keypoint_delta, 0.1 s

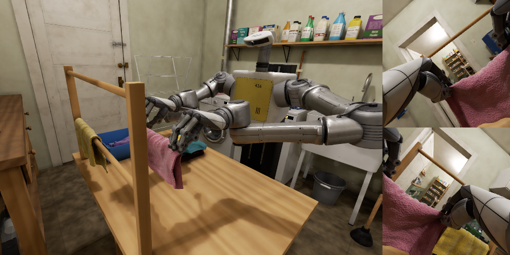R -156 212 577, -52 69 -50, -50 -73 -48, 2, tips 17 40 134, 25 57 135, 6 59 136, -11 53 130. L -32 211 433, -57 69 -45, 54 73 42, 1, tips 17 -39 134, 25 -56 135, 6 -58 135, -12 -53 130. Base. Camera 1252, 1 34 94, 100 -4 0

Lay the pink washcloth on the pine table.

R511501499505506507508514510t502521493i498490496m500493497 L511499498507508507511516510t502481493i497512495m500505498 B500500500
